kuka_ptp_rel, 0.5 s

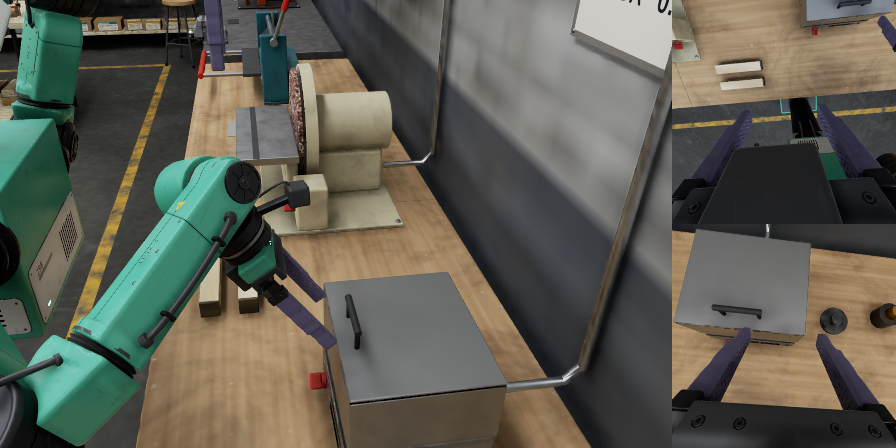R joints 79 64 -55 116 -110 91 45, 482 -184 319, 58 1 -82, 2 -100 0, 80. L joints 166 13 -126 65 159 -115 43, 374 113 572, 0 0 -100, 0 -100 0, 80. Torso joints 895. Camera 414 -746 792, 13 85 -52, 99 -15 0

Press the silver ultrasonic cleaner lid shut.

END
